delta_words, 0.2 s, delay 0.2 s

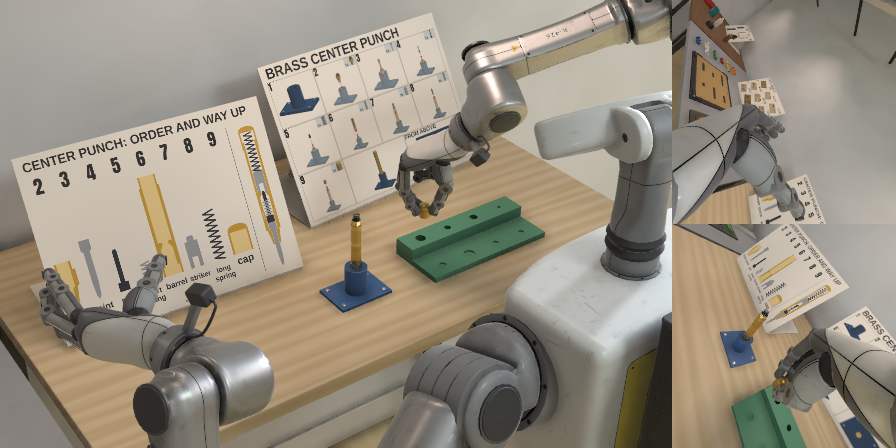R 140 939 1530, 4 100 9, -94 1 33, 9, tips 16 37 134, 25 63 135, 6 62 135, -11 46 61. L -267 710 1021, -22 -7 97, 97 -13 21, 104, tips 9 10 133, 25 -112 135, 6 -113 135, -11 -113 131. Base. Camera 1072, 0 54 84, 100 1 0

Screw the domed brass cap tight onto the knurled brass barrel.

R left 77 up 48 near 39 tipaway 4 ccw 15 tipright 1 close 9t499513496i499494498m500493497r500500500 L right 0 tipaway 0 B500500500
